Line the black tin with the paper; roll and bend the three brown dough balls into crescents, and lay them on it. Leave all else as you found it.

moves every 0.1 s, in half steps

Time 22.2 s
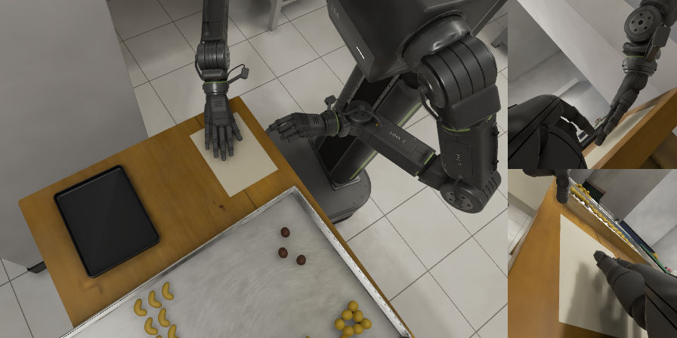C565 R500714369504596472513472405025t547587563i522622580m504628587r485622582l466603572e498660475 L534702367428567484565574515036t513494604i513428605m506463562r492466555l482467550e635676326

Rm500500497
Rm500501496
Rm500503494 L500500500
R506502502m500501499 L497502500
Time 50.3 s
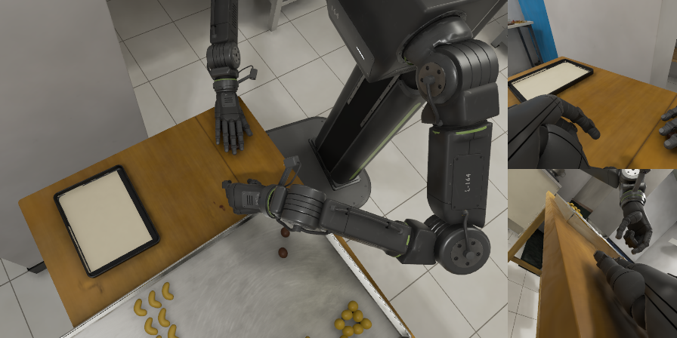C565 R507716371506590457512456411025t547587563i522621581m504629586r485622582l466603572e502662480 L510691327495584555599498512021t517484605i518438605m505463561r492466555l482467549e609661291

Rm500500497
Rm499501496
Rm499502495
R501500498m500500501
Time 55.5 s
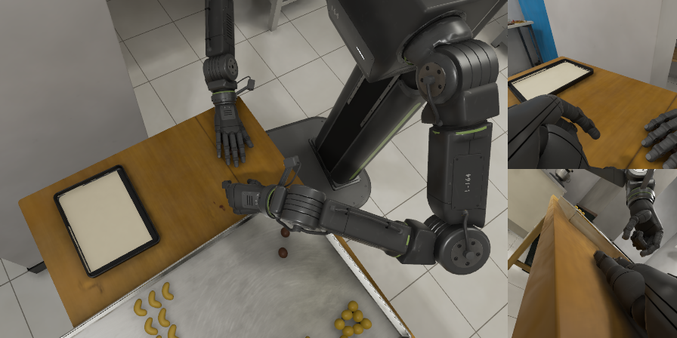C565 R508718363508590457517456412025t547587563i522620582m504629586r485621582l466603572e498662472 L510691327495584555599498512021t517484605i518438605m505463561r492466555l482467549e609661291

R498500517i500498502m501499502r501498503
R492498549
R489496567r501499502
R489496567i500500501r500500501
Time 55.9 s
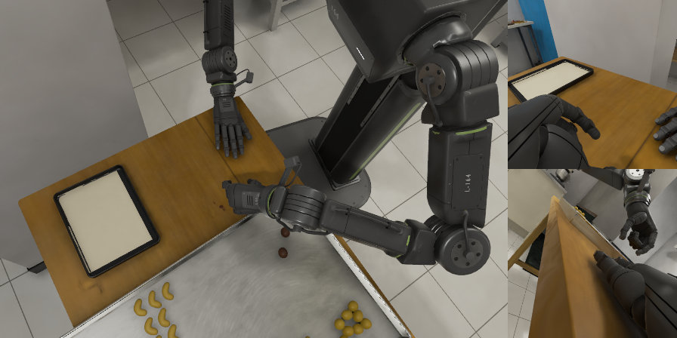C565 R506717370508590457517456412025t547587563i522619582m504630585r486622582l466603572e497659476 L510691327495584555599498512021t517484605i518438605m505463561r492466555l482467549e609661291

R490496557m500498502
R495492536i500500501r500499501
R497484521m499498501
R498468514i500499501
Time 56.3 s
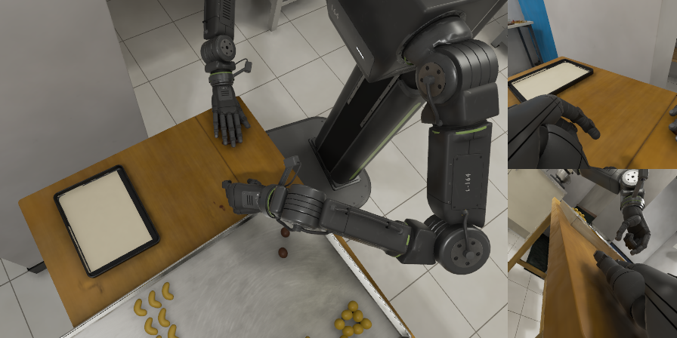C565 R505715376508590457517456412024t547587563i522620582m504627587r485620584l466603572e500657483 L510691327495584555599498512021t517484605i518438605m505463561r492466555l482467549e609661291

R497452519i500500499m499500499r500499501
R497440524m500501499r500499500
R496440529r500503496e492454530
R497456521
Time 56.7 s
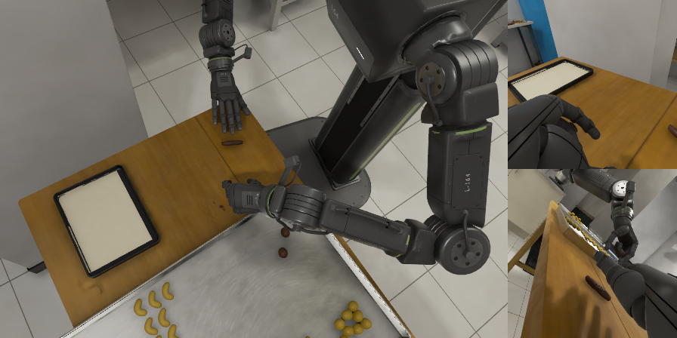C565 R504705381508590457517456412024t547587563i522619584m504628586r486618586l466603572e498650488 L510691327495584555599498512021t517484605i518438605m505463561r492466555l482467549e609661291

R501478511m500501500
hold
hold
Rm500500499
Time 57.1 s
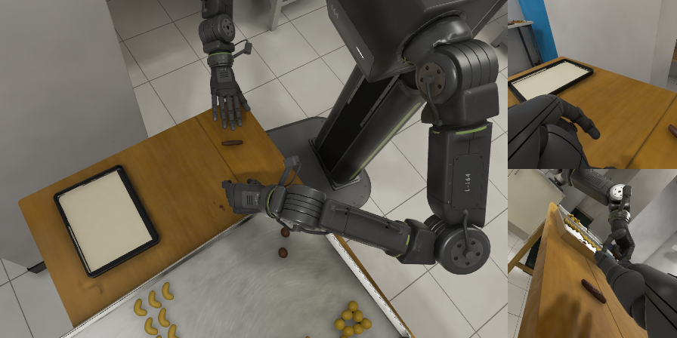C565 R504704381508590457517456412024t547587563i522619584m504629586r486619585l466603572e498648489 L510691327495584555599498512021t517484605i518438605m505463561r492466555l482467549e609661291

R503500500m500501498
R502510494r500499500
R506524487500502500500m500501498r499502497
R508540475500504500500
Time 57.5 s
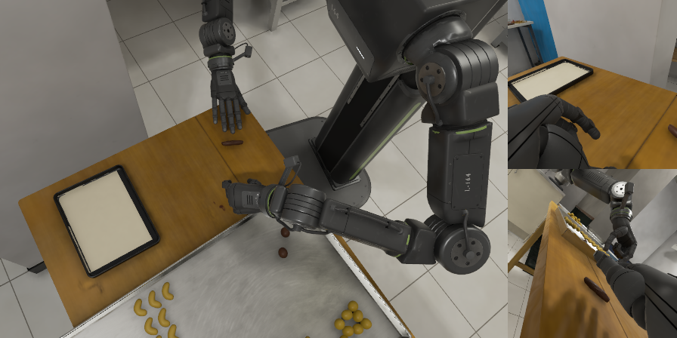C565 R504706380508590457516456412023t547587563i522619584m504627588r486618587l466603572e498649488 L510691327495584554599498512021t517484605i518438605m505463561r492466555l482467549e609661291

R512552468500506500500
R510550467
R509542471r500503496
R506530478m500502497
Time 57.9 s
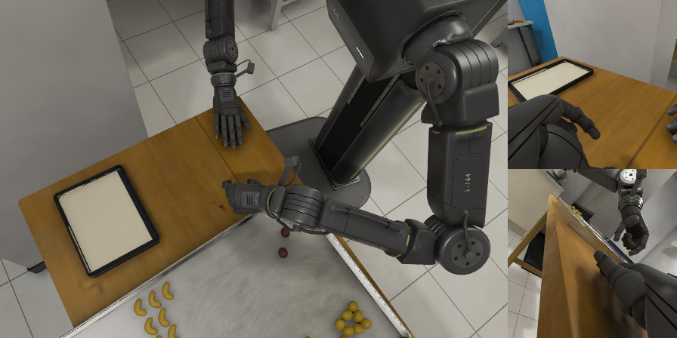C565 R506715374507590457514456411023t547587563i522619584m504627588r485619585l466603572e498655481 L510691327495584554599498512021t517484605i518438605m505463561r492466555l482467549e609661291

R504520483
R504514480m500502497r500499500
R505514473503500500500i500502497m500503496r500500499
R506512466r500500499
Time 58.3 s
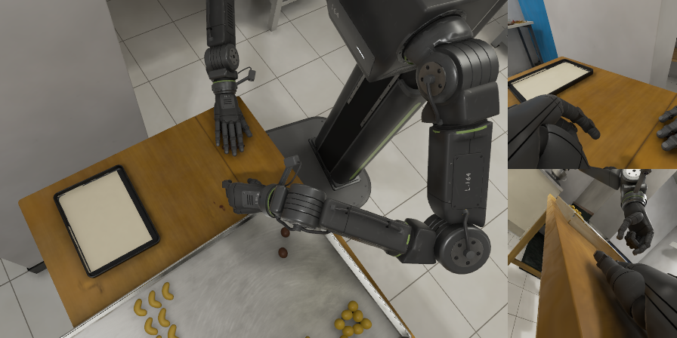C565 R507716370507589456514455412025t547587563i522620582m504629586r485620584l466603572e498658478 L510691328495584554599498512021t517484605i518438605m505463561r492466555l482467549e609661291

R505510467i500502497r500500498
R501508490i501502497m500502496r500501497
R497506519i501502496m500502496r500501497
R494502550i501502496m500502495r500501496
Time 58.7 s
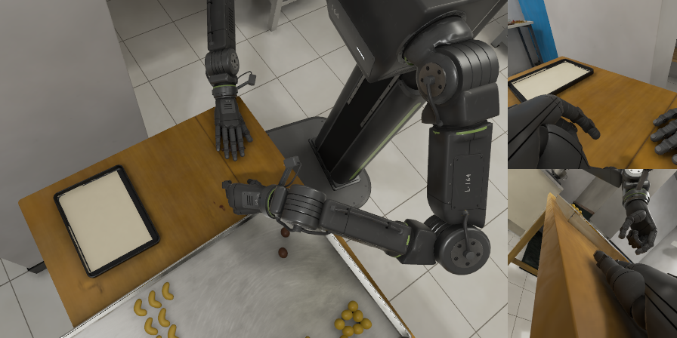C565 R507717368507590456514456411026t547587563i523622580m504630585r485621583l466603572e498660475 L510691327495584555599498512021t517484605i518438605m505463561r492466555l482467549e609661291

R491500569i500501496m500502495r500501495e502468552
R489498570i500501496m500501495r500502493
R493494557m500499502r500502496
R497488534i500499499m500497506r500502497
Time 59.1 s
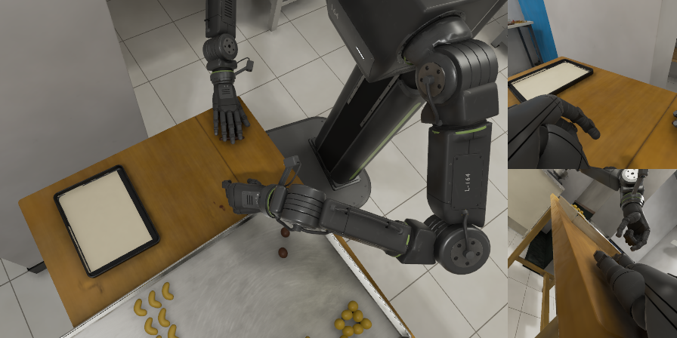C565 R505717379507590457514457411028t547587563i523623575m504631581r485624576l466603572e500656484 L510691327495584554599498512021t517484605i518438605m505463561r492466555l482467549e609661291

R498480517m500496506r501500502
R498464511i499498503m500498503r500499504
R498450517i499499504r500498504e484456518
R499442526i499499504r500498503
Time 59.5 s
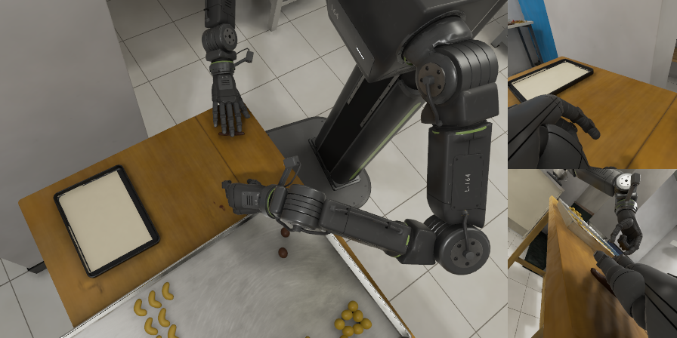C565 R505710382507590457514457411026t547587563i522622579m504629586r485623579l466603572e499652488 L510691327495584555599498512021t517484605i518438605m505463561r492466555l482467549e609661291

R499442528i500498504r500498503
R500458521i500499502
hold
hold
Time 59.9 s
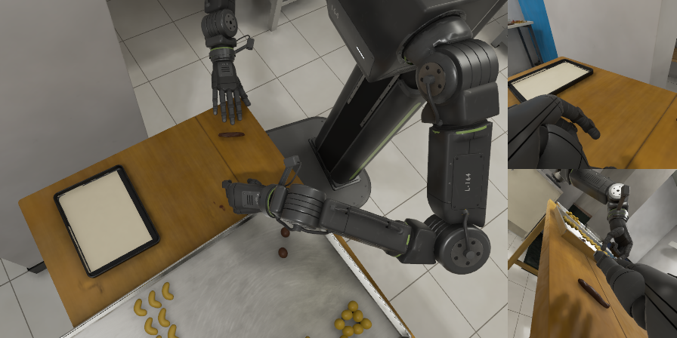C565 R504704385507590457514457411025t547587563i522621581m504629586r485622582l466603572e499646492 L510691327495584554599498512021t517484605i518438605m505463561r492466555l482467549e609661291

hold
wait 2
Rt500498502i501496504m500493507r500499502
Rt498493508i502491509m500455521r501482514l501493506
Rt494487513i502481516m501415503r504436516l506461517
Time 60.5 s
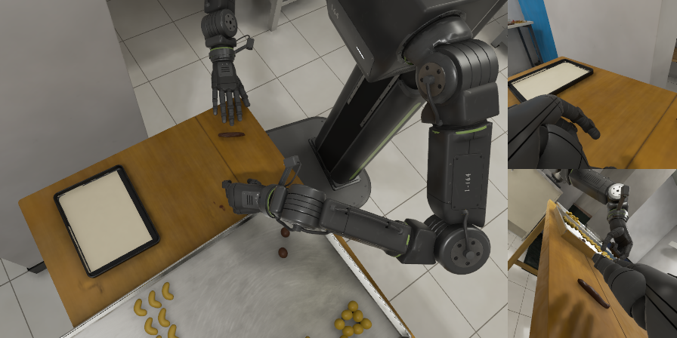C565 R504704385507590457514457411013t546583568i524615587m504603603r486611592l467599576e499646492 L510691327495584554599498512021t517484605i518438605m505463561r492466555l482467549e609661291

Rt486483514i501477516m501417466r506413484l513433498
Rt483486509m500449451r505432455l514438469
Ri500490505m500486463l514468459
Ri500495502r501496477l506494476
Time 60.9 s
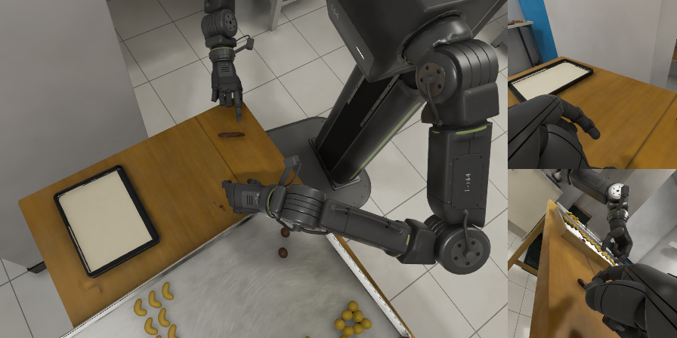C565 R504704385507590457514457411000t528568579i524594601m504533558r491531556l482531551e499646492 L510691327495584554599498512021t517484605i518438605m505463561r492466555l482467549e609661291

Rt498497501m500501494l499500491
R500498500r500501495l500501497 L502500504
R500496500504502501500 L498504517
R497494500511502502500t500499500e482480490 L496508539
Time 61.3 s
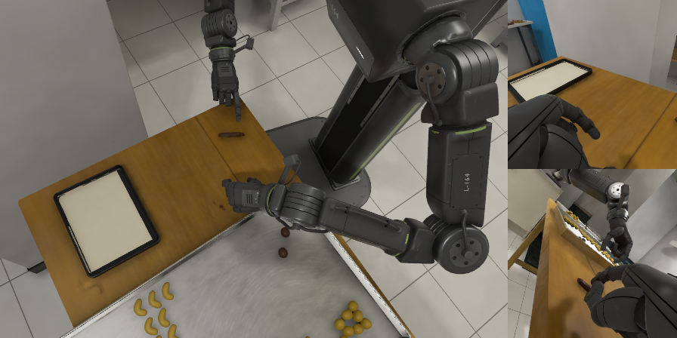C565 R504704385507591459514458410000t527566580i524592602m504534554r492532550l481532546e499645492 L510692329495584554599498512021t517484605i518438605m505463561r492466555l482467549e609662292

R492490501521502503500 L491516569500502500500
R486486501529504504500 L487524594500504500500
R483486501533506505500 L485530612
R484488500534508506500 L484530616499504502500
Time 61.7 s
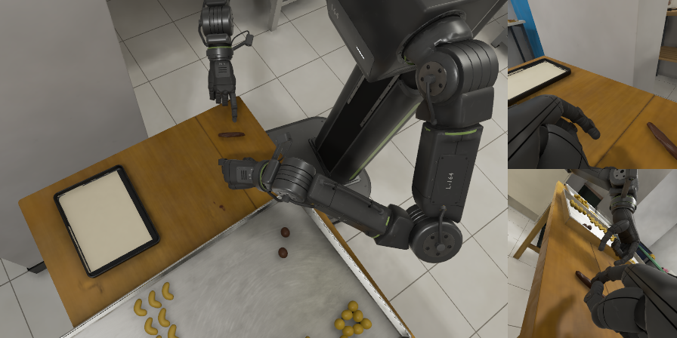C565 R501702386504597475513474404000t527565580i524592602m504534554r492532549l482532546e496644490 L507696345496584555599498510021t517484605i518438605m505463561r492466555l482467549e604670298

R488494495530506505500 L487530603
R491502489523504504500 L489530583
R496512483513502503500 L494528559
R500518479 L497524540
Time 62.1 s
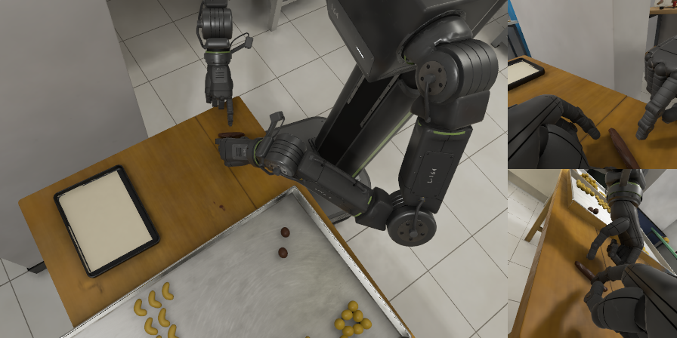C565 R500703384501599487511487401000t527565580i524592602m504534554r492532549l482532546e494645485 L505702359497584554600498509021t517484605i518438605m505463561r492466555l482467549e599679308

R504516480 L500516524
R504510483 L501510517
R505504486 L501504511
R503502487
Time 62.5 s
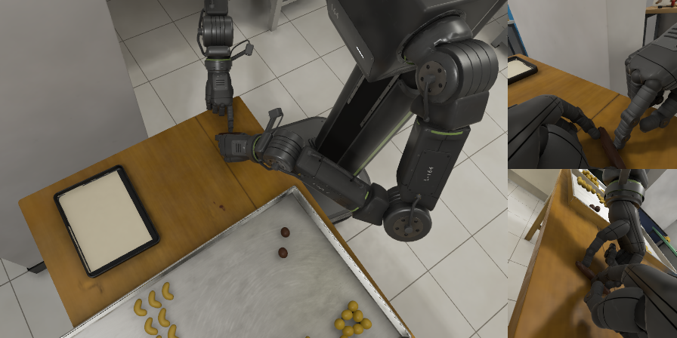C565 R500705381501599487511487401000t527565580i524591602m504534554r492532549l482532546e493647482 L505704362496584554600498509021t517484605i518438605m505463561r492466555l482467549e598681311

R503500487 L500498503
R503500487i500501500 Lt501500500
R503500487i500502500
R503500487i500504499
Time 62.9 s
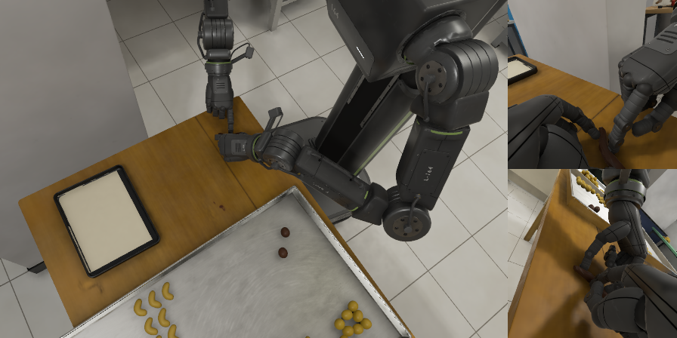C565 R500705379501599487511487401000t527565580i524589603m504534554r492532549l482532546e493648480 L505703362496584554600498509021t516485605i518438605m505463561r492466555l482467549e598681311

R503500487
R503500487i500506498
R502500489i500507497
R504500490i500508497
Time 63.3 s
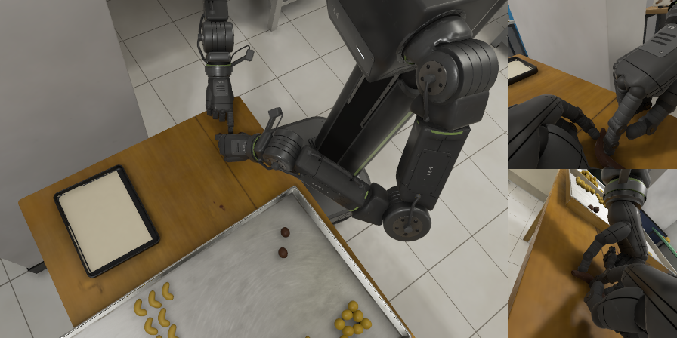C565 R500705377501599487511487401000t527565580i524587604m504534554r492532549l482532546e492649478 L505703362496584554600498509021t516484605i517438605m505463561r492466555l482467549e598681311

Ri500510496
Lt502500500
Ri501511495
R501498498i501512495
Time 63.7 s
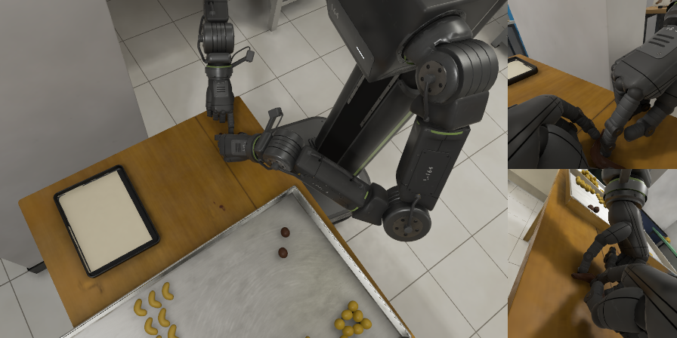C565 R501705377501599487511487401000t527565580i524589603m504534554r492532549l482532546e492649477 L505703362496584554600498509021t515485605i517438605m505463561r492466555l482467549e598681311

hold
Ri501511496
Ri501510496
hold
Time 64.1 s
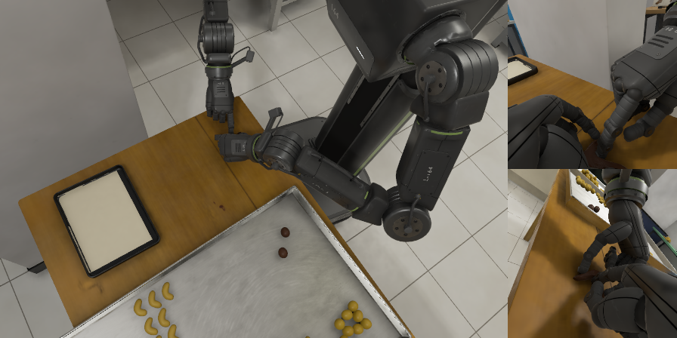C565 R501705376501599488511488401000t527565580i524595601m504534554r492532549l482532546e492649477 L505703362496584554600498509021t516485605i518438605m505463561r492466555l482467549e598681311

hold
Ri501506497
Ri501505497
Lt501495500i500504500
Ri500503498
hold
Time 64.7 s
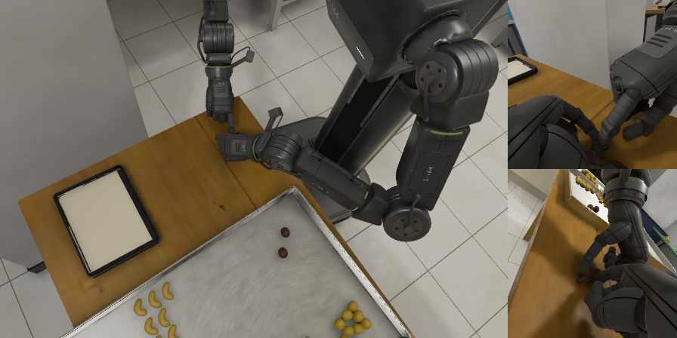C565 R501705376501599488511487401000t527565580i524595601m504534554r492532549l482532546e492649477 L505703362496584554600498509017t517482605i518441605m505463561r492466555l482467549e598681311

Ri500502499
Ri501502499
Ri501501499
Ri501501500
Ri501501500
Ri501500500
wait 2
R500498506i501500500
R501498511
R500498521
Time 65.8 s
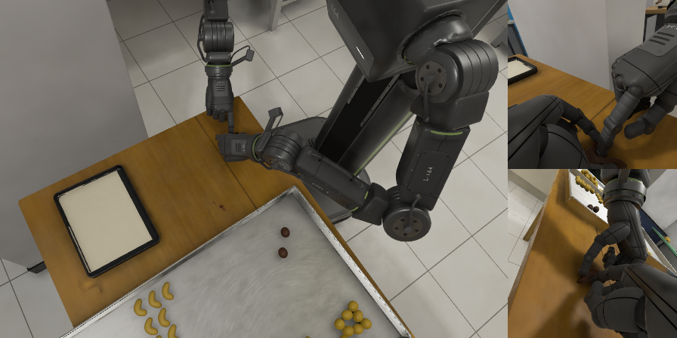C565 R500705377501599487511487401000t527565580i525594601m504534554r492532549l482532546e492649478 L505703362496584554600498509016t517481605i518441605m505463561r492466555l482467549e598681311

R499498531i500499501
R498494536i499499501 L502494501
R498488538 L502488501
R498478538i499499500 L502478501
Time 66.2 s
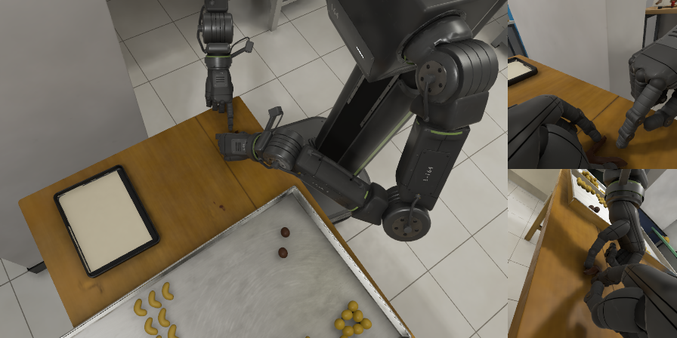C565 R500703384501599487511487401000t527565580i524593602m504534554r492532549l482532546e494647483 L505702362496584554600498509016t517481605i518441605m505463561r492466555l482467549e598681311

R498470536 L503472500
R498472530 L503472500
R499478523 L503478500
R501486514 L500486500
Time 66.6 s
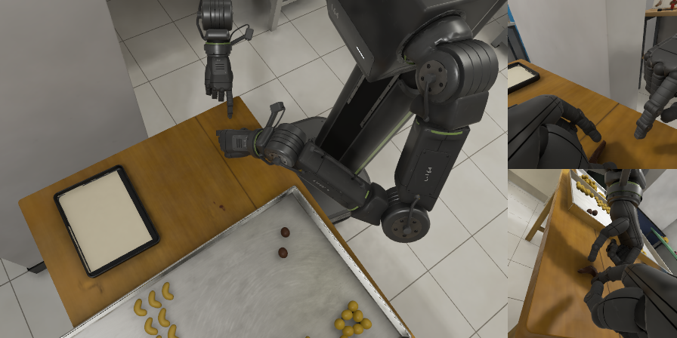C565 R499699389501599487511487401000t527565580i524592602m504534554r492532549l482532546e495642489 L505698362496584554600498509015t517480605i518442605m505463561r492466555l482467549e597680310

hold
R502498501
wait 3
R503500500501500498500 L503498500
hold
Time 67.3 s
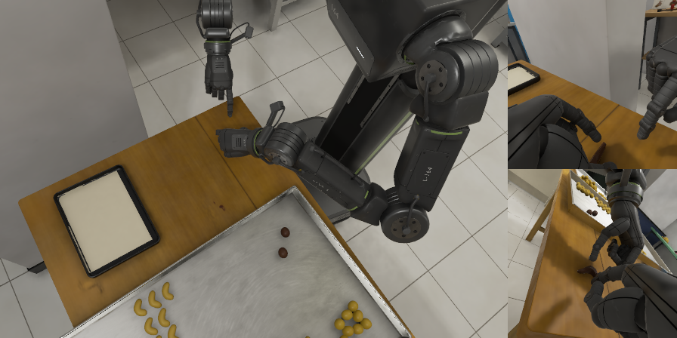C565 R499699389501599488511487401000t527565580i524592602m504534554r492532549l482532546e495642489 L505698362496584554600498509015t517480605i518442605m505463561r492466555l482467549e596680310

hold
hold
Lt500504500i500496500
hold
hold
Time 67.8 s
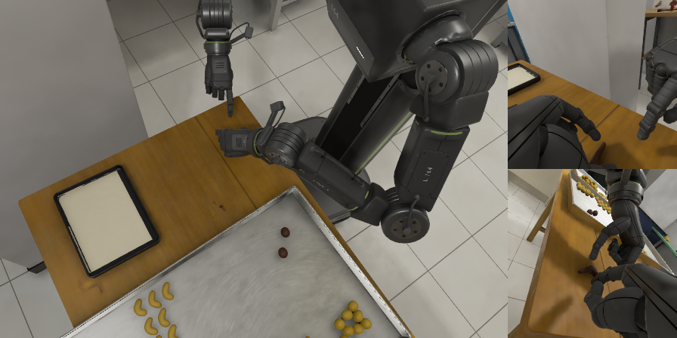C565 R499699389502599488511488401000t527565580i524592602m504534554r492532549l482532546e495642489 L505697362496584554600498509019t517483605i518439605m505463561r492466555l482467549e596680310

hold
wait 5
R503500497 L503502500
R502502491 L503504497
R502504486 L502508494
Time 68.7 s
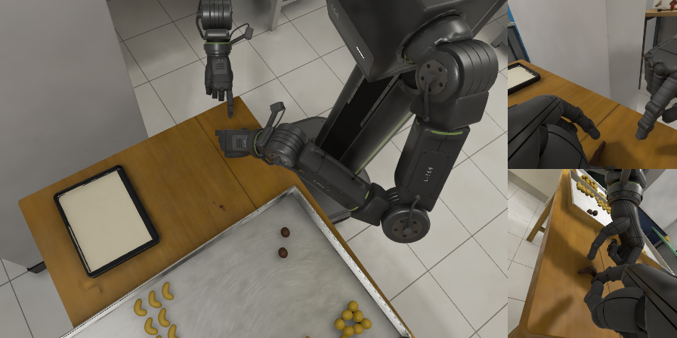C565 R499699388502599488511488401000t527565580i524592602m504534554r492532549l482532546e495642489 L505698362496584554600498509021t517484605i518438605m505463561r492466555l482467549e597680310

R503506481 L502510491
R504508477 L502512491501500498500
R506510478 L502512494
R506514478 L503514497
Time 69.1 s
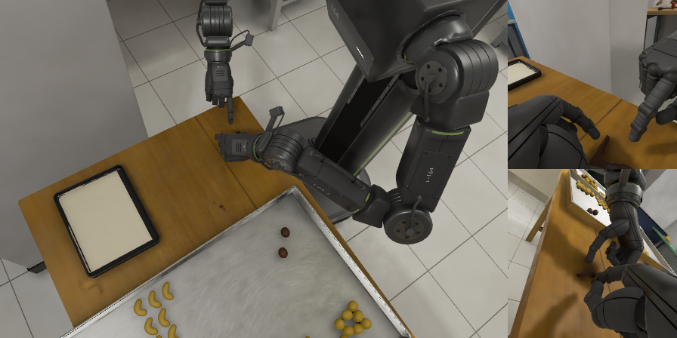C565 R500701384502599488511488401000t527565580i524592602m504534554r492532549l482532546e494644485 L505700361497584555600497509021t517484605i518438605m505463561r492466555l482467549e598680309

R503518481500502503500 L503516500
R504520483 L502516501
R503518484 L502514504
R503512484500500500500 L502510507
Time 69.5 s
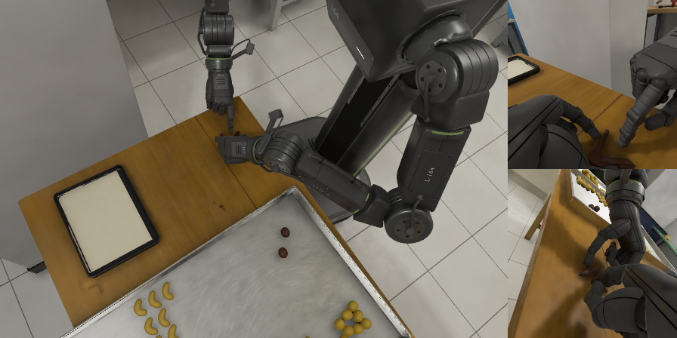C565 R500704381501599488510488401000t527565580i524592602m504534554r492532549l482532546e493648482 L505703361497584555600497509021t517484605i518438605m505463561r492466555l482467549e598680310

R503506487 L502506510
R503502487 L501502508
R502500489 L499500507
R502500489
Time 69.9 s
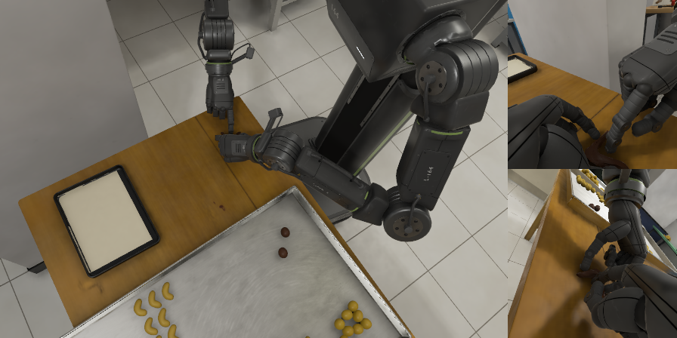C565 R500705379501599488510488401000t527565580i524592602m504534554r492532549l482532546e493649479 L505704362497584555600498509021t517484605i518438605m505463561r492466555l482467549e598681311

R502498489
R503498487
R503498487 Li500499501
R504498490
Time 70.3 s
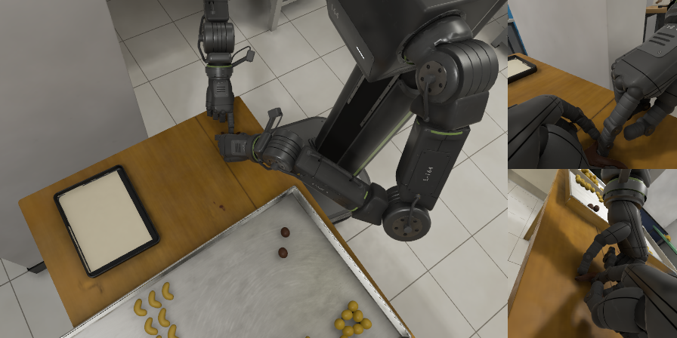C565 R501705377501599488510488401000t527565580i524592602m504534554r492532549l482532546e492650477 L505704362497584555600498509021t517484605i518438606m505463561r492466555l482467549e598681311

R501500493
R501500496 Li501498500
Li501497500
Li500497499
Ri501502500
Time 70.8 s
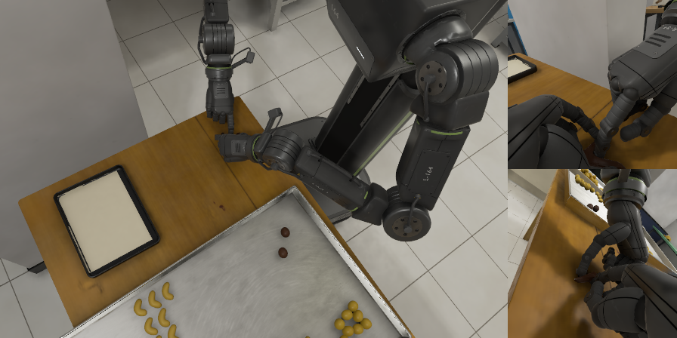C565 R501705376501599488510488401000t527565580i524591602m504534554r492532549l482532546e492650476 L505704362497584555600497509021t517484605i518437606m505463561r492466555l482467549e598681311

Li499499499
Li499501499
Ri500501499 Li499503500
Lt500496500i500507501
Li501507501
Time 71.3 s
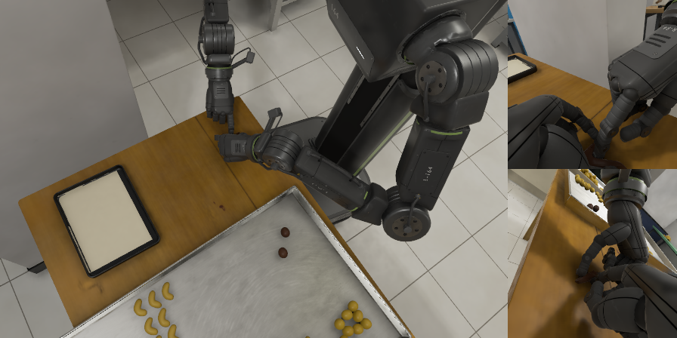C565 R501705376501599488510488401000t527565580i524592602m504534554r492532549l482532546e492650476 L505704362497584555600498509019t517483605i517439605m505463561r492466555l482467549e598681311

Lt500496500i501507501
Li501509500
Li500509499
Li499509498
